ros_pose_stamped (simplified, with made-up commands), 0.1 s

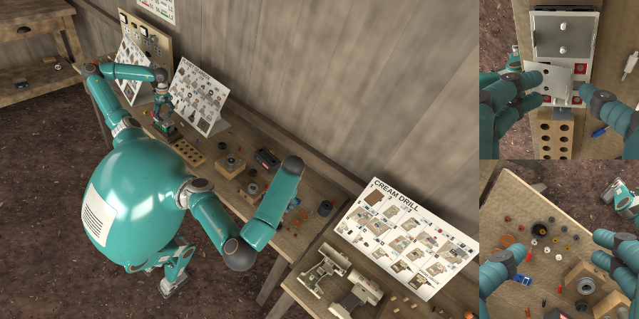R 258 -466 230, 0 0 -100, -64 77 1, 63, tips 0 -40 145, 12 39 147, -12 39 147. L 348 340 109, -7 -8 -99, 100 -6 -7, 34, tips 0 28 145, 12 -23 146, -12 -23 146. Base. Camera -310 -678 1075, 55 40 -73, 68 -73 11
right_pose: {position: {x: 0.2585, y: -0.4659, z: 0.2297}, orientation: {x: 0.341, y: -0.940, z: -0.003, w: 0.001}}
right_gripper: {position: 0.0625}
right_thumb: {thumb_x: 0.0000, thumb_y: -0.0404, thumb_z: 0.1454}
right_index: {index_x: 0.0115, index_y: 0.0393, index_z: 0.1465}
right_middle: {middle_x: -0.0115, middle_y: 0.0392, middle_z: 0.1466}
left_pose: {position: {x: 0.3477, y: 0.3397, z: 0.1093}, orientation: {x: 0.725, y: 0.686, z: -0.054, w: 0.006}}
left_gripper: {position: 0.0336}
left_thumb: {thumb_x: 0.0000, thumb_y: 0.0276, thumb_z: 0.1448}
left_index: {index_x: 0.0115, index_y: -0.0233, index_z: 0.1462}
left_middle: {middle_x: -0.0115, middle_y: -0.0231, middle_z: 0.1457}
base: {forward: 0.0000, left: 0.0000, turn_left: 0.000}

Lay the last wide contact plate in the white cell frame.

right_pose: {position: {x: 0.2584, y: -0.4659, z: 0.2296}, orientation: {x: 0.341, y: -0.940, z: -0.003, w: 0.001}}
right_gripper: {position: 0.0629}
right_thumb: {thumb_x: 0.0000, thumb_y: -0.0407, thumb_z: 0.1454}
right_middle: {middle_x: -0.0115, middle_y: 0.0392, middle_z: 0.1467}
left_pose: {position: {x: 0.3476, y: 0.3397, z: 0.1092}, orientation: {x: 0.725, y: 0.686, z: -0.054, w: 0.006}}
left_gripper: {position: 0.0282}
left_thumb: {thumb_x: 0.0000, thumb_y: 0.0252, thumb_z: 0.1450}
left_index: {index_x: 0.0115, index_y: -0.0202, index_z: 0.1464}
left_middle: {middle_x: -0.0115, middle_y: -0.0217, middle_z: 0.1454}
base: {forward: 0.0000, left: 0.0001, turn_left: 0.000}
